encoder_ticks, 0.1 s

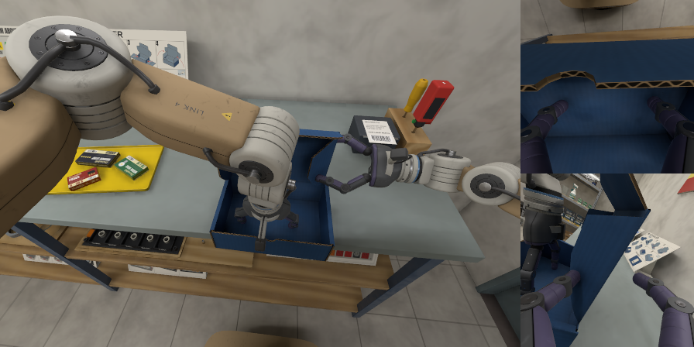R joints 63 45 -78 83 -14 44 123, 474 -94 998, 12 99 -7, 89 -7 45, 66, tips 0 -42 146, 0 40 147. L joints 103 -9 -111 94 -70 -5 101, 384 20 868, 26 -1 -97, 2 100 -1, 100, tips 0 59 146, 0 -58 146. Torso joints 475. Base. Head 6 47. Camera 100 6 1344, 68 7 -73, 11 -99 0
2770,2560,1164,2993,1887,2549,3445,66,0,-42,146,0,40,147,3224,1951,790,3114,1256,1994,3200,100,0,59,146,0,-58,146,475,0,0,2048,2117,2583

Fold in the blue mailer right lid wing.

2758,2520,1191,2950,1867,2531,3528,66,0,-42,146,0,41,147,3213,1941,780,3098,1260,1993,3194,102,0,56,147,0,-62,147,475,0,0,2048,2118,2582
